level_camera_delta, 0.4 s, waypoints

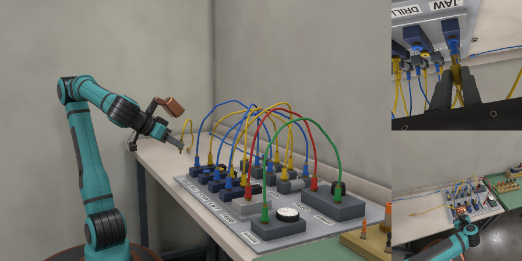R -64 308 1214, 72 58 38, -48 2 88, 15. Camera 453, 0 21 98, 100 2 0

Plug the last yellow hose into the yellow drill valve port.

R582511456507511489485
